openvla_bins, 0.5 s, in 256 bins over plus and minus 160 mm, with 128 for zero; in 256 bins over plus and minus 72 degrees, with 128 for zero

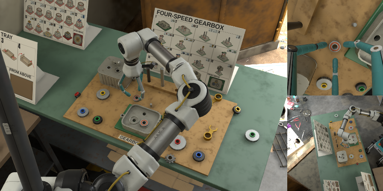R -33 -8 1456, 7 64 77, -46 70 -55, 48, tips 0 -30 199, 26 15 199, -26 15 199. Base. Camera 1157, -7 -64 -77

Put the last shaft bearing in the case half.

129 138 140 128 128 128 70 128 128 128 128 128 128 128 128 128 128 128 128
